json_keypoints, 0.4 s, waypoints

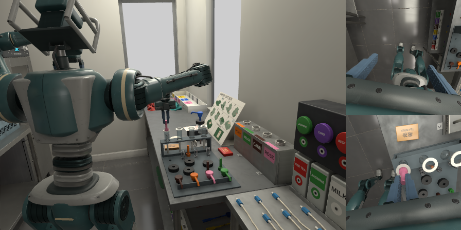R 474 -278 214, 0 0 -100, 26 -97 0, 11. L 322 144 487, 0 0 -100, 0 -100 0, 110. Base. Camera -707 -430 595, 96 9 -28, 8 -100 -5
{"right": {"points": [473.2, -277.8, 334.0, 469.6, -263.4, 214.0, 477.6, -293.0, 214.1]}, "left": {"points": [322.0, 144.1, 607.4, 321.9, 79.1, 487.4, 321.9, 209.1, 487.4]}, "base": [0.0, 0.0, 0.000]}

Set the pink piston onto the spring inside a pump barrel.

{"right": {"points": [473.7, -278.2, 324.7, 470.5, -264.9, 204.6, 478.0, -292.5, 204.8]}, "left": {"points": [321.9, 144.1, 607.4, 321.9, 79.1, 487.4, 321.9, 209.1, 487.4]}, "base": [-0.2, -0.1, 0.000]}
